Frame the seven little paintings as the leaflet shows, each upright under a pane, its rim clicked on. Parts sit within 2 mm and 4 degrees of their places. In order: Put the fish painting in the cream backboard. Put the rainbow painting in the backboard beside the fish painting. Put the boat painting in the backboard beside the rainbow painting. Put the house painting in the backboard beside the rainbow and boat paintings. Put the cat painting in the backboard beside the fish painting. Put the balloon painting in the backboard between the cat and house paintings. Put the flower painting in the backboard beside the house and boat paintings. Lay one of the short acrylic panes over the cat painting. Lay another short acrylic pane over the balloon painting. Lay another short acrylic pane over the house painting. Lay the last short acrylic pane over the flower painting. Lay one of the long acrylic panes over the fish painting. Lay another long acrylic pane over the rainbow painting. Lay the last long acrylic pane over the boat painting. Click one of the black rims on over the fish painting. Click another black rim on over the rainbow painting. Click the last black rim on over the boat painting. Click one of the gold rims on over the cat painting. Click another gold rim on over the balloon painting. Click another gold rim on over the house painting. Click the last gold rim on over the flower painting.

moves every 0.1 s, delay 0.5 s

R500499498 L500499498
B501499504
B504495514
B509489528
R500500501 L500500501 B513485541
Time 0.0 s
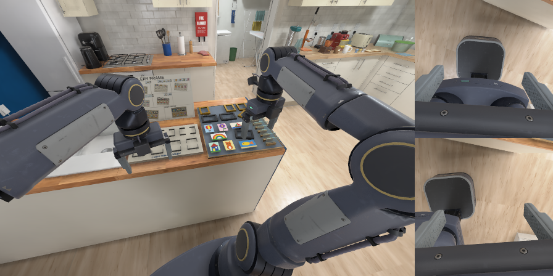C543 R549589353500600500590500545110e566538277 L461595322500600500589500545110e438537247 E474543

B517481552
B520478562
B523475569
B524474572
B523475572
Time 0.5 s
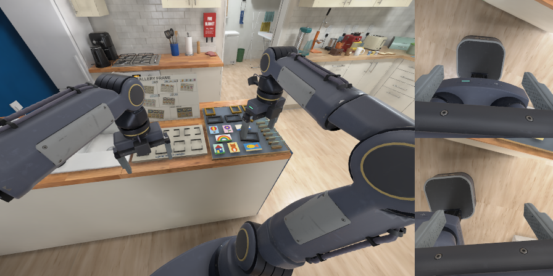C543 R549589353500600500590500545110e566538277 L461595322500600500589500545110e438537247 E474543

B523476571
B522476568
B519479559
B515483548
B511487536
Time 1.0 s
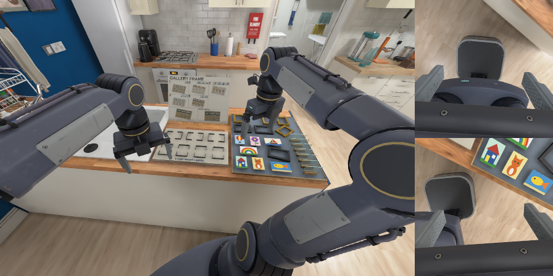C543 R549589353500600500590500545110e566538274 L461595322500600500589500545110e437537247 E474543

B507491524
hold
hold
hold
hold
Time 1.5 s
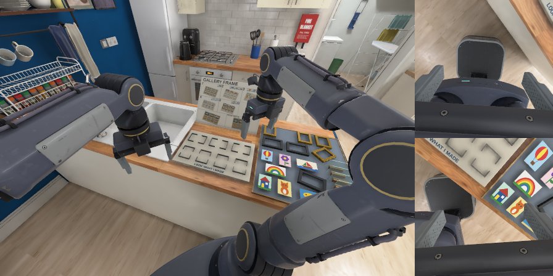C543 R549589353500600500590500545110e566538275 L461595322500600500589500545110e437537246 E474543

hold
hold
hold
hold
E491500
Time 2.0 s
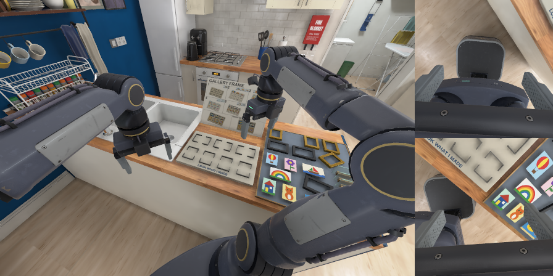C543 R549589353500600500590500545110e566538277 L461595322500600500589500545110e438537247 E474543

E468499
E439498
E419497
E418497
E440498
hold
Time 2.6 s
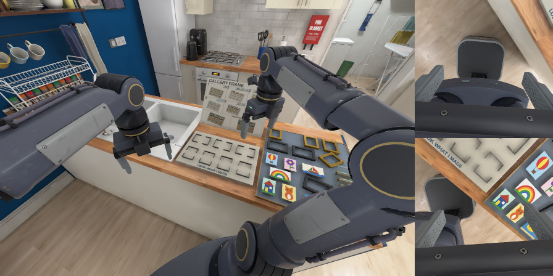C543 R548589354500600500589500545110e565538278 L461595322500600500589500545110e438537247 E474543

hold
hold
hold
hold
hold
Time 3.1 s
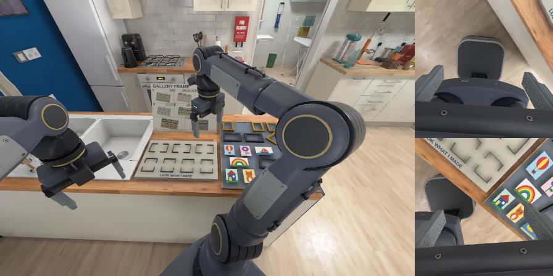C542 R502589361500600500567500574110e545538296 L431595299500600500567500574110e436537221 E453542

R509496498500498500500
R519494498500495500500
R532505497500492500500
R543519496500489500462
R551529496500487500500
R554534496501487500500
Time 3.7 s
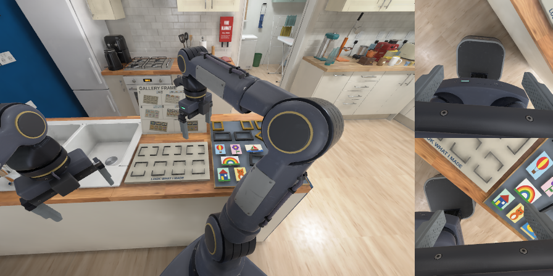C542 R496589360500600500563500577110e542538297 L428595296500600500564500577110e437537218 E450542

R554537496501486500500
R555538496500486499500
R554539496500486499500
R553539497501486500500
R551540497501487500500
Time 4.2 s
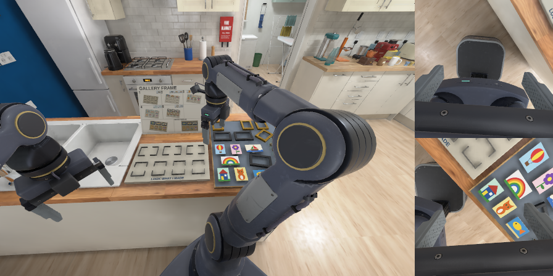C542 R517598360500600499548501588110e544537285 L428595296500600500564500577110e437537218 E450542

R551542496501487499500
R548540497501487499500
R544538498500488499500
R538535498500491499500
R528529498501493499500
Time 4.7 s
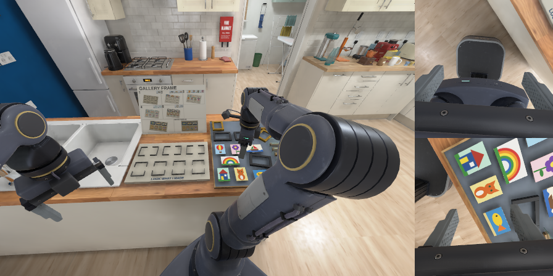C542 R547620358499600500523500597072e542537285 L428595296500600500564500577110e437537218 E450542

R518522498501495499500
R509515499
R504508499500499500500
hold
hold
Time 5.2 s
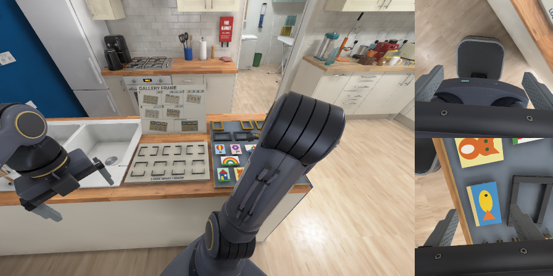C542 R570642357499600500502500600072e539538303 L428595296500600500564500577110e437537218 E450542

hold
hold
hold
R499498499
R499498498
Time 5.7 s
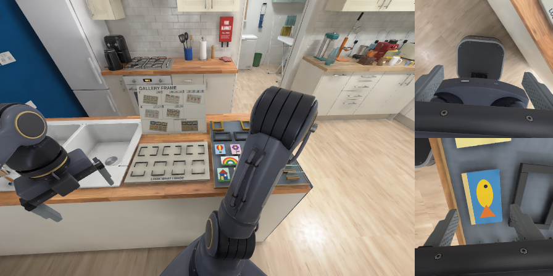C542 R574648357499600500499500600072e538540308 L428595296500600500564500577110e437537218 E450542

hold
hold
hold
R499505499500499500500
R499511499500498500500
R499516499501498499500
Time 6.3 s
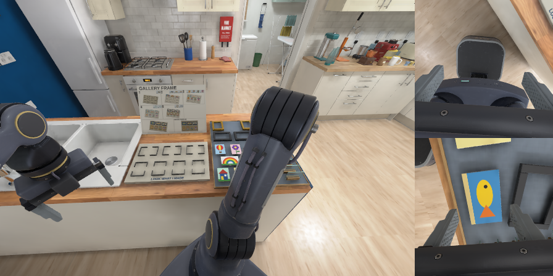C542 R574647357500600500498500600072e538539307 L428595296500600500564500577110e437537218 E450542

R498517498501498499500
R499515498500499500500
R500512499
R500508499
R499504499500500500478
hold
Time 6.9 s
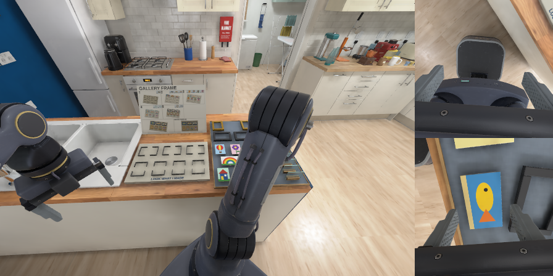C542 R573653357500600500496500600072e538541312 L428595296500600500564500577110e437537218 E450542

R500500499
hold
hold
hold
R500498498501500500491
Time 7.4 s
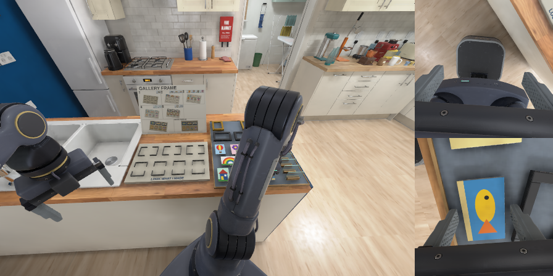C542 R573658357500600500495500600072e538543316 L428595296500600500564500577110e437537218 E450542

R497491499
R492482501
R479478504
R465479507
R452482511500500501500
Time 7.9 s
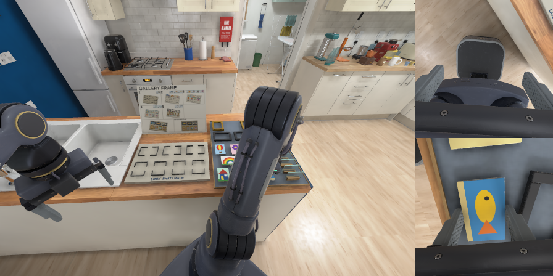C542 R573658357500600500495500600057e538543317 L428595296500600500564500577110e437537218 E450542

R443484514501500501500
R439487514501500501500
R440490514501500502500
R439493514
R439494514501500501500
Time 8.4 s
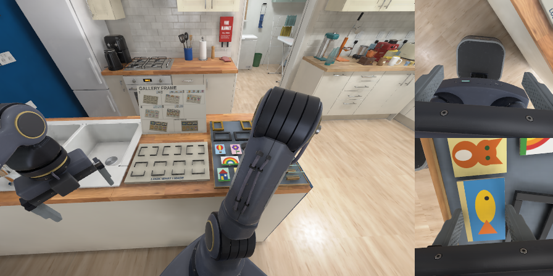C542 R562649360500600501495499600057e539539306 L428595296500600500564500577110e437537218 E450542

R439494514502500501500
R439495514
R438496514501500501500
R438497514501500502500
R438497514
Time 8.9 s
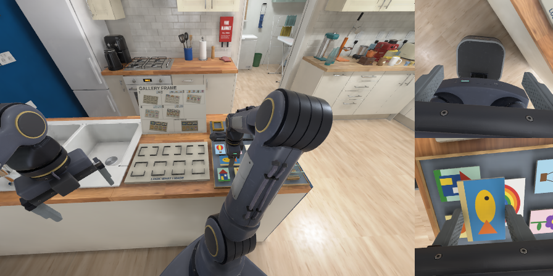C542 R525643369499600503495497600057e539539305 L428595296500600500564500577110e437537218 E450542

R440498514502500501500
R439499514
R438500515
R439501515501500502500
R438502515502499502500
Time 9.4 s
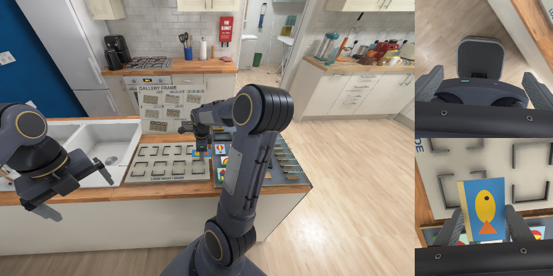C542 R491641377497600504495496600057e528542318 L428595296500600500564500577110e437537218 E450542

R439503514
R440504514502500501500
R442506514
R448508512501500501500
R459511510501500501500
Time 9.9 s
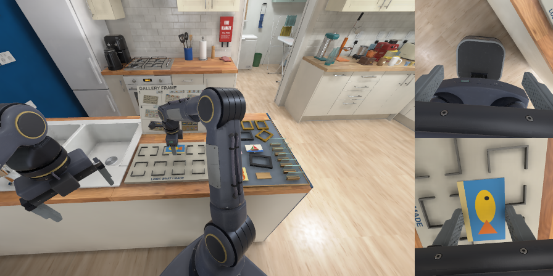C542 R457642386496600506495494600057e508550331 L428595296500600500564500577110e437537218 E450542

R468514507
R481514504501500501500
R493512501
R500507500
hold
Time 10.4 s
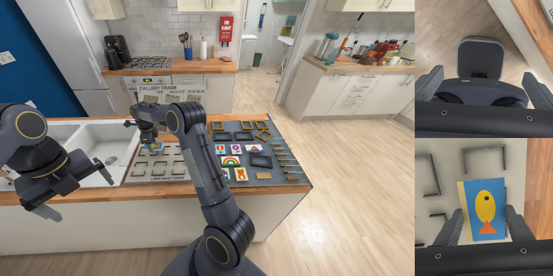C542 R427647393495600508495492600057e487565339 L428595296500600500564500577110e437537217 E450542

hold
hold
hold
hold
R501498499
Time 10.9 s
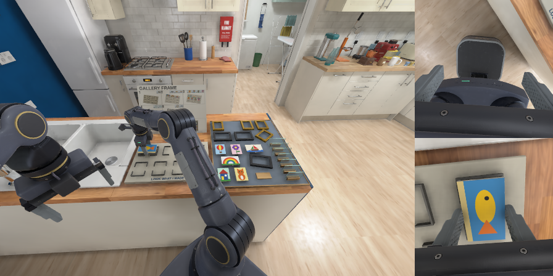C542 R422652394494599508495491600057e482570340 L428595296500600500564500577110e437537217 E450542

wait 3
R501502499
R501504499
R501505499
R501503498
R502502498
R502500497
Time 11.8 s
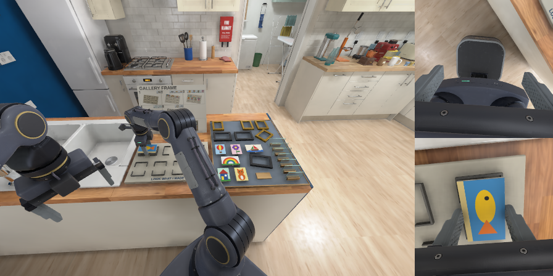C542 R422652394494599508495491599057e482569340 L428595296500600500564500577110e437537217 E450542

R501501498498500499500
R501503498496500497500
R501505498495500497500
R501506499495500497510
hold
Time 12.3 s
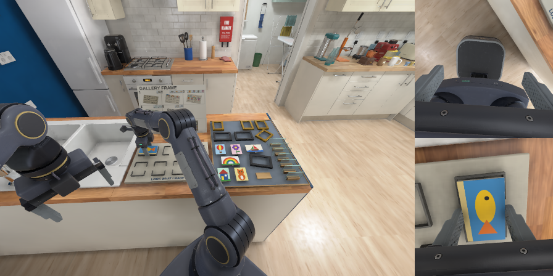C542 R423654394494599508495491599057e483570340 L428595296500600500564500577110e437537217 E450542

R501502499499500499500
hold
hold
R500499499500500500500
hold
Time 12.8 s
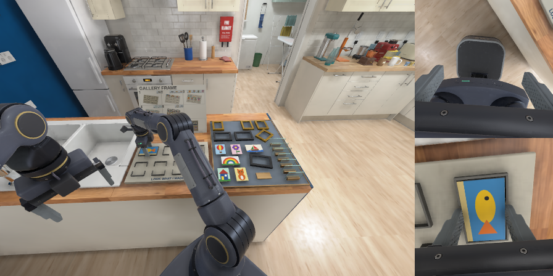C542 R423657394499600501495499600057e480575343 L428595296500600500564500577110e437537217 E450542

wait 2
R501489499
R504478498500500500505
R518474496
R535478494
R550483493
R558488491
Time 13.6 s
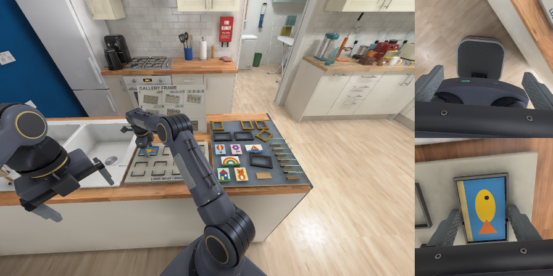C542 R423657394500600500495500600067e479576343 L428595296500600500564500577110e437537217 E450542

R562492491
R562494491
R562495490
R562496490
R562496491
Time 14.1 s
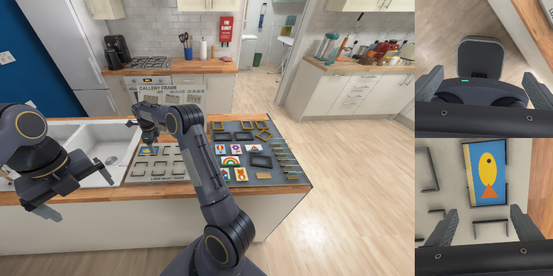C542 R437647392500600500495500600072e491564340 L428595296500600500564500577110e437537217 E450542

R561497491
R561498490500500499500
R561499490
R562499491
R561500491
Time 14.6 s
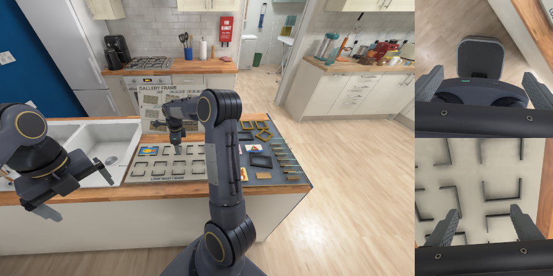C542 R474644387499600500495500600072e518548330 L428595296500600500564500577110e437537218 E450542

R558501491
R553502491
R544503492
R535503494
R524505496
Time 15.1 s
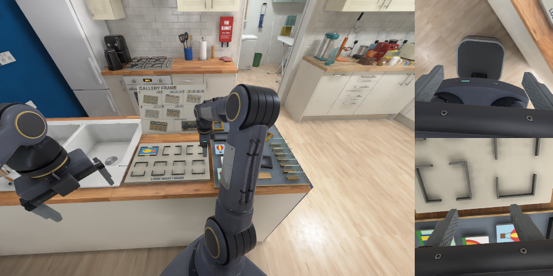C542 R508643383500600500495500600072e532543319 L428595296500600500564500577110e437537218 E450542

R514505497
R506503498
hold
hold
R500499498
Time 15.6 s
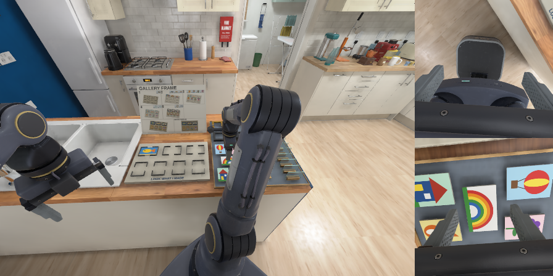C542 R531645380500600500495500600072e535542316 L428595296500600500564500577110e437537218 E450542

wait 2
R501505498500500500492
R501512497
R501516496
R501517497501501500500
R501515498
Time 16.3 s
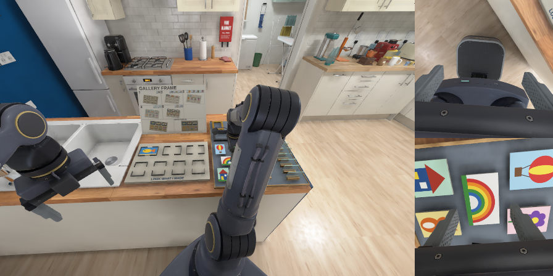C542 R534647380500600500495500600072e536542316 L428595296500600500564500577110e437537218 E450542

R500512498
R500507498
R500504498500500500486
hold
hold
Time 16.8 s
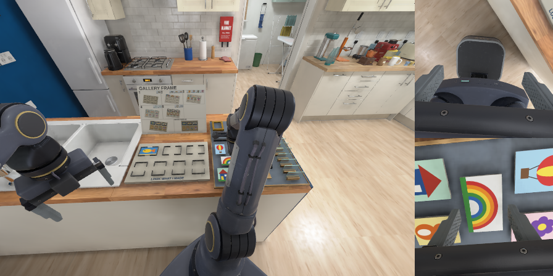C542 R535655379500600500495500600064e535544321 L428595296500600500564500577110e437537218 E450542

hold
R500499499500500500491
R498492499
R493484501
R481479503501500501500
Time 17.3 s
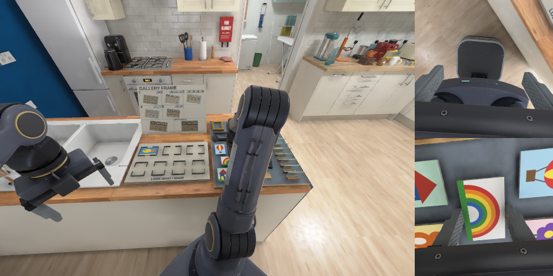C542 R535658379500600500496500600057e534545322 L428595296500600500564500577110e437537218 E450542

R467478506
R454480509501499501500
R446485511502499501500
R442489511502500501500
R440491511502500502500
R440494511502500502500
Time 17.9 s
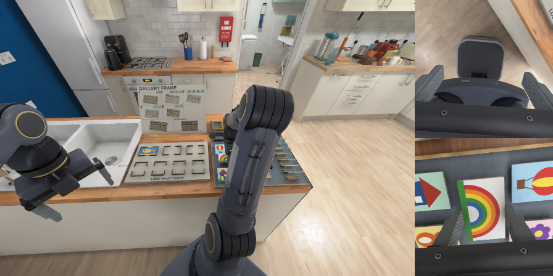C542 R529651380499600501496499600057e534543319 L428595296500600500564500577110e437537218 E450542

R439496512502500502500
R439499512502500501500
R441501512502500501500
R446503511502500502500
R452505510502500502500
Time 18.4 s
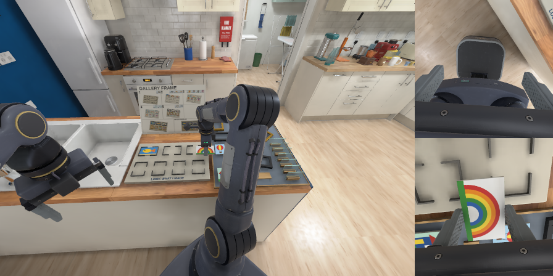C542 R499645387497600504495496600057e529544323 L428595296500600500564500577110e437537218 E450542

R461508508502500501500
R469511505502500501500
R483512502
R493511501
R499507500
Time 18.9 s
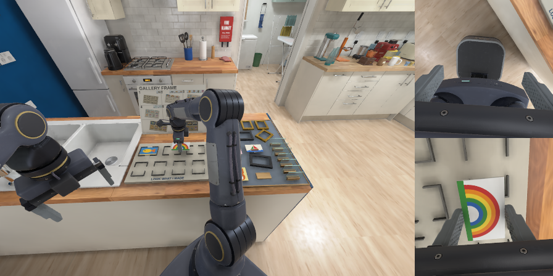C542 R467646393495600507495493600057e513551333 L428595296500600500564500577110e437537218 E450542

hold
hold
hold
R501500498
R501502498
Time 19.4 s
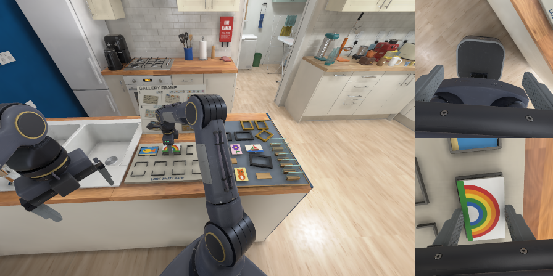C542 R455652396495599508495491600057e504557338 L428595296500600500564500577110e437537218 E450542

R501503499
R501503499
R501502498
R502501497
R501501498499499499500
R500502498496499498500
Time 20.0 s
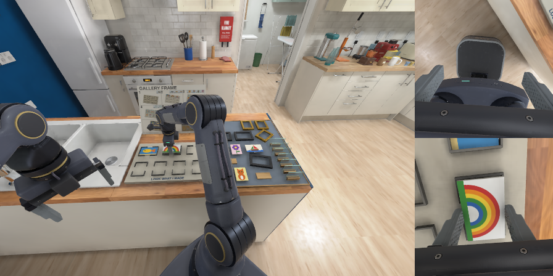C542 R455653396494599509495491600057e504557339 L428595296500600500564500577110e437537218 E450542

R500504499495500497500
R500505498495500497510
R500503499497500498500
R500502499499500499500
R500500499500500499500
